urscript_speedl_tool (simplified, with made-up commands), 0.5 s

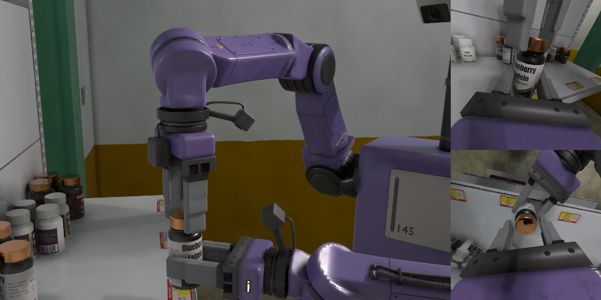R -56 228 582, 0 100 0, 51 0 -86, 54. L -59 294 583, -96 0 27, 27 0 96, 47. Camera 1475, 0 22 97, 100 -1 0

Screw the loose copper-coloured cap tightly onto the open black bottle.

right: speedl(in_tool([-0.001, 0.001, 0.000, 0.00, 0.00, -1.51]), a=5)
right: rq_move(108)
left: speedl(in_tool([-0.001, -0.001, 0.000, 0.00, 0.00, 0.00]), a=5)
left: rq_move(154)
